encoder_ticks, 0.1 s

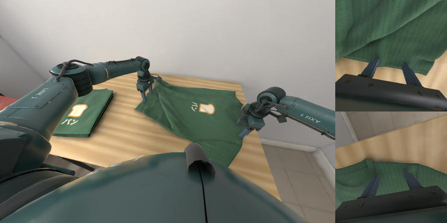R joints 69 54 -83 96 -103 81 -46, 465 -278 34, -1 1 -100, -100 2 1, 64. L joints 80 28 -96 52 90 -76 -78, 601 251 31, 0 0 -100, -97 22 0, 64. Torso joints 388. Base. Head 12 50. Camera 105 16 512, 63 13 -77, 21 -98 0
2831,2658,1100,3144,875,2969,1527,64,2960,2363,950,2640,3071,1184,1160,64,388,0,0,2048,2185,2617

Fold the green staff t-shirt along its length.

2822,2655,1097,3139,868,2960,1527,64,2951,2359,951,2631,3068,1192,1157,64,388,0,0,2048,2183,2615
